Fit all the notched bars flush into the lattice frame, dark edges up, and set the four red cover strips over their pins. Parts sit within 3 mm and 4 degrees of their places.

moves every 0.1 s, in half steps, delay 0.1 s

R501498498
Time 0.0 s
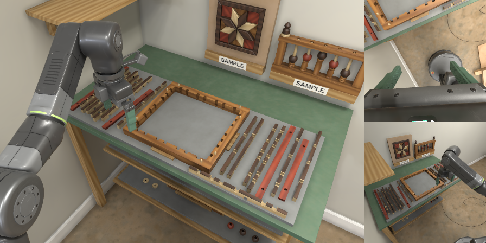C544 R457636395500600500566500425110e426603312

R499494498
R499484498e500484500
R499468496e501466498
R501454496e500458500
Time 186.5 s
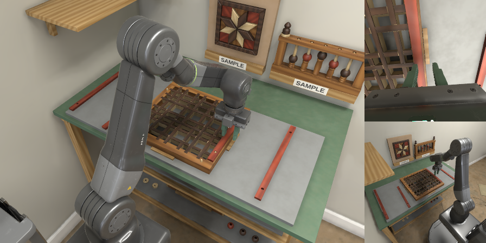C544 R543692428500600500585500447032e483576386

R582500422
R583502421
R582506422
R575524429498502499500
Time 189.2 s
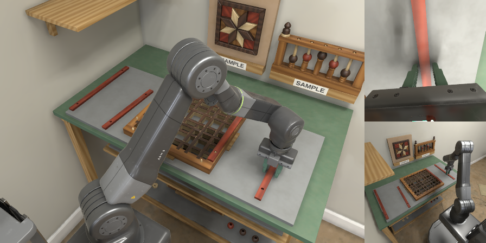C544 R574706399500600500584500446032e507586380

R496498499
hold
hold
hold
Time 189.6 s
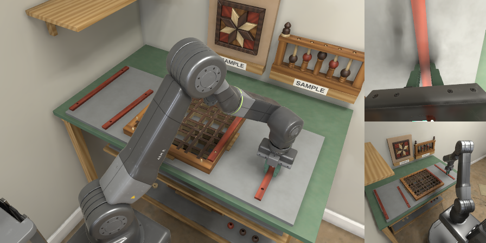C544 R574706399500600500584500446021e507586380

R491480502500494500500
R478458505500488500500
R449436511500472500500
R419428516500454500500
R395444522500440500500
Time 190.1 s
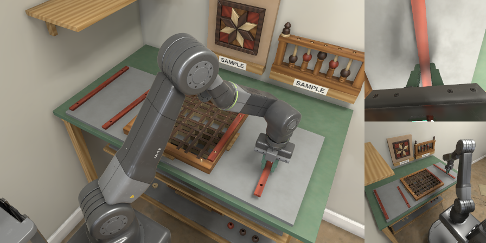C544 R569698400500600500590500456021e500581378

R381470527500432500500
R376490529500426500500
R374498529502426501500
R374500529501426502500
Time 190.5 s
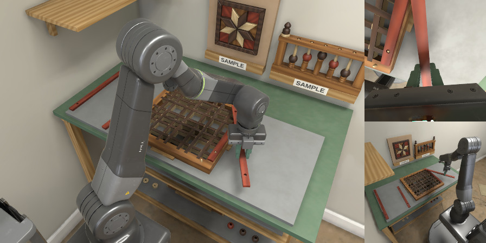C544 R546691406501600500600499503021e482572375

R374498529499426502500
R374498529500428500500
R377500528502428501500
R390508525501434502500
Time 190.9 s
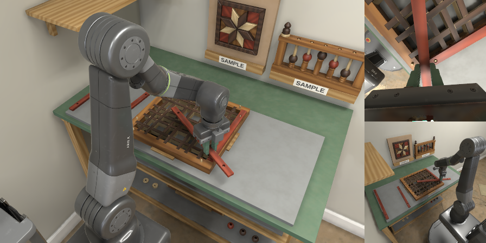C544 R519690412501600500584499555021e467567371

R408514521499446502500
R438516515499464502500
R467512508501482502500
R489506503502494501500
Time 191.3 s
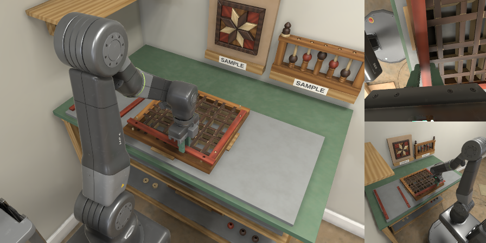C544 R500693417501600500556500583021e459566370

R498502501500498500500
hold
hold
hold
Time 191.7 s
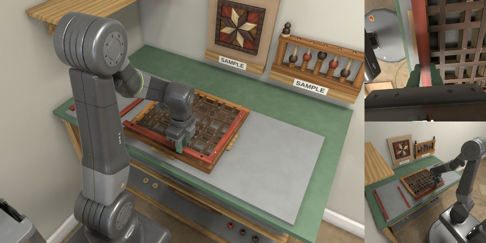C544 R498694417500600500553500585021e459566370

hold
hold
R501500498
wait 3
R500502500
R500506500
R500510500
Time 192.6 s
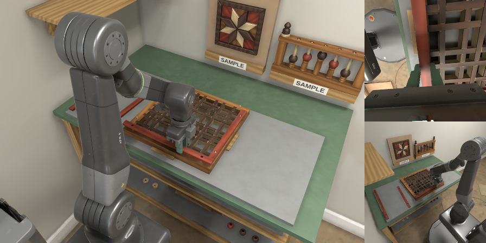C544 R499694417500600500553500585021e459566371

R500510500502500501500
R498510499
R499510498
R500510500
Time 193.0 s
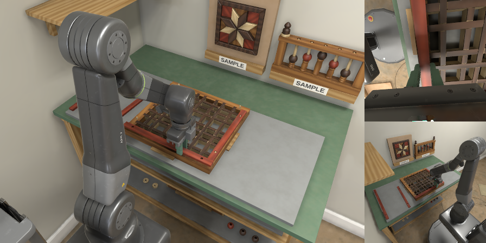C544 R499697417500600501553500585021e460566372

R500508500498500499500
R500506500
hold
hold
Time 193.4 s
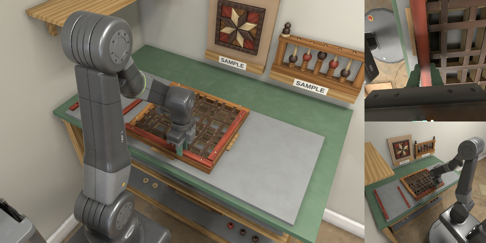C544 R499698417500600500553500585021e461567374

R500500500500500500500
hold
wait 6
R500500500500500500511
hold
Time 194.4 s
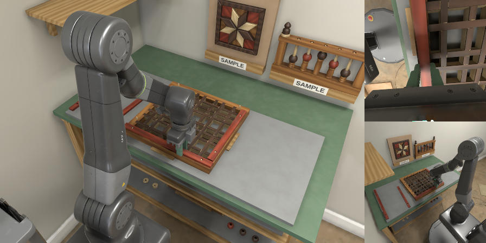C544 R499698417500600500553500585021e461567374

hold
hold
hold
hold
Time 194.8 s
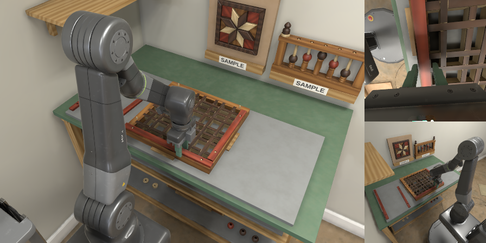C544 R499698417500600500553500585032e461567374

R499486498
R498474499501502498500
R490468508501508498500
R476472521500516500500
R453482545500536500500
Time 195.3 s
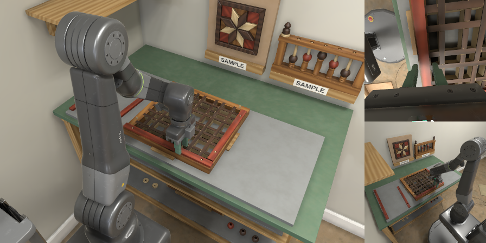C544 R498694418501600500555500583032e459566370

R430492568500554500500
R412498584499566502500
R403500592501572502500
R403502594502574501500
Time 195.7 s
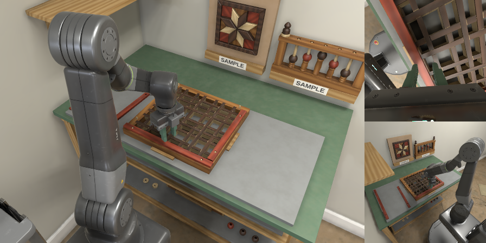C544 R485691431501600500581500559032e454566374

R403500594502574501500
R402500596501574502500
R400500596501574502500
R400502596501576502500
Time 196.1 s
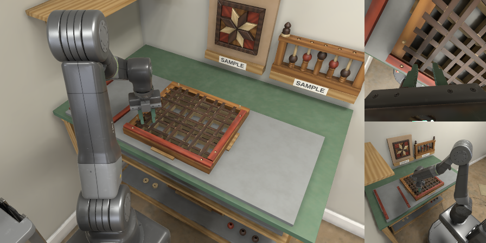C544 R464691452501600500600499509032e448570386

R403508592501574502500
R414526585501566502500
R427542572502556501500
R452540547502538501500
